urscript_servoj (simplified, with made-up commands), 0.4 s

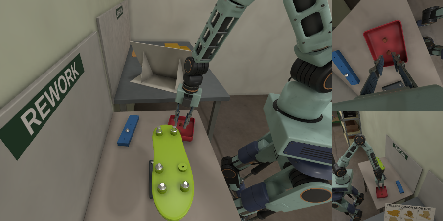R joints -29 37 -33 128 58 22 -146, 436 -2 69, 13 -1 -99, -99 -7 -13, 30. Torso joints 364. Base. Camera 345 608 576, 21 -78 -58, -96 -28 2
servoj([-0.5034, 0.6478, -0.5720, 2.2365, 1.0181, 0.3783, -2.5509])
rq_move(200)
set_torso([0.364])
set_base([0.000, 0.000, 0.0000])

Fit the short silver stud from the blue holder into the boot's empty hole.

servoj([-0.5287, 0.6460, -0.5710, 2.1233, 1.0250, 0.3792, -2.4931])
set_torso([0.365])
